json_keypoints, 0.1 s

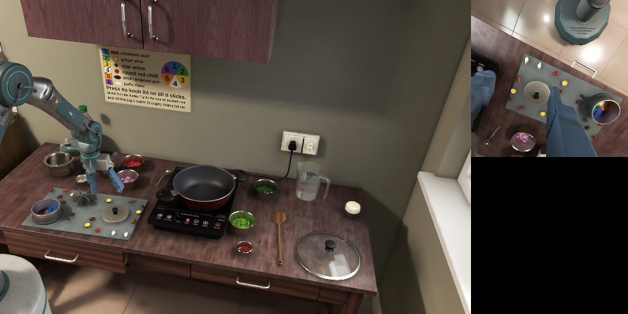R 457 -297 211, -1 0 -100, 25 97 -1, 80. Base. Camera -802 -441 1142, 81 -24 -54, -25 -97 5
{"arm": {"points": [458.3, -296.7, 330.6, 444.8, -345.5, 210.9, 470.0, -248.8, 210.4]}, "base": [0.0, 0.0, 0.000]}

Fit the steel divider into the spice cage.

{"arm": {"points": [511.1, -270.4, 342.3, 494.5, -318.4, 222.6, 527.7, -224.0, 222.0]}}
